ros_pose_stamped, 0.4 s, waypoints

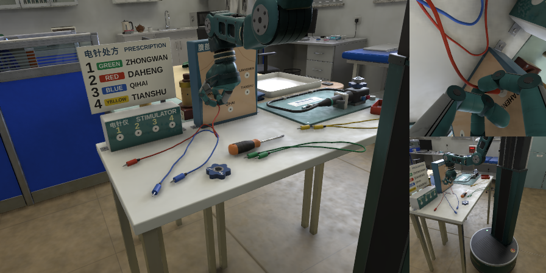R 285 -381 82, 24 -38 -89, 48 -75 45, 15, tips 0 29 104, 8 5 137, -8 5 137. Base. Camera 231 481 348, 11 -92 -39, -99 -8 -7
pose: {position: {x: 0.2855, y: -0.3807, z: 0.0817}, orientation: {x: 0.933, y: 0.275, z: 0.065, w: 0.222}}
gripper: {position: 0.0153}
thumb: {thumb_x: 0.0000, thumb_y: 0.0288, thumb_z: 0.1037}
index: {index_x: 0.0082, index_y: 0.0047, index_z: 0.1369}
middle: {middle_x: -0.0083, middle_y: 0.0048, middle_z: 0.1369}
base: {forward: 0.0000, left: 0.0000, turn_left: 0.000}

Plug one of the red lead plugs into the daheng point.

pose: {position: {x: 0.2905, y: -0.3881, z: 0.0846}, orientation: {x: 0.933, y: 0.275, z: 0.065, w: 0.223}}
gripper: {position: 0.0005}
thumb: {thumb_x: 0.0000, thumb_y: 0.0287, thumb_z: 0.1038}
index: {index_x: -0.0023, index_y: -0.0010, index_z: 0.1296}
middle: {middle_x: 0.0022, middle_y: -0.0009, middle_z: 0.1295}
